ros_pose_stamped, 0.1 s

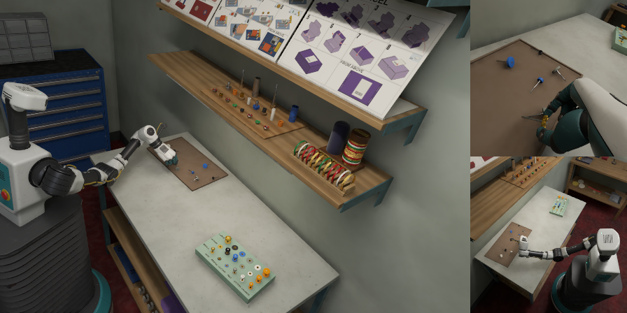R 683 -223 49, 35 -6 -93, -9 -100 3, 8, tips 15 30 124, 16 62 125, 7 44 69, -9 40 61, -21 40 55. Base. Camera -542 -1162 1189, 75 35 -57, 50 -86 13
pose: {position: {x: 0.6833, y: -0.2229, z: 0.0492}, orientation: {x: 0.982, y: -0.042, z: 0.181, w: 0.021}}
gripper: {position: 0.0079}
thumb: {thumb_x: 0.0152, thumb_y: 0.0298, thumb_z: 0.1241}
index: {index_x: 0.0157, index_y: 0.0617, index_z: 0.1254}
middle: {middle_x: 0.0067, middle_y: 0.0436, middle_z: 0.0686}
ring: {ring_x: -0.0095, ring_y: 0.0400, ring_z: 0.0609}
little: {little_x: -0.0210, little_y: 0.0397, little_z: 0.0553}
base: {forward: 0.0000, left: 0.0000, turn_left: 0.000}

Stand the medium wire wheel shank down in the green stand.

pose: {position: {x: 0.6528, y: -0.2864, z: 0.0634}, orientation: {x: 0.993, y: -0.020, z: 0.111, w: 0.036}}
gripper: {position: 0.0000}
thumb: {thumb_x: 0.0159, thumb_y: 0.0370, thumb_z: 0.1224}
index: {index_x: 0.0167, index_y: 0.0544, index_z: 0.1234}
middle: {middle_x: 0.0067, middle_y: 0.0436, middle_z: 0.0666}
ring: {ring_x: -0.0095, ring_y: 0.0405, ring_z: 0.0592}
little: {little_x: -0.0208, little_y: 0.0398, little_z: 0.0541}
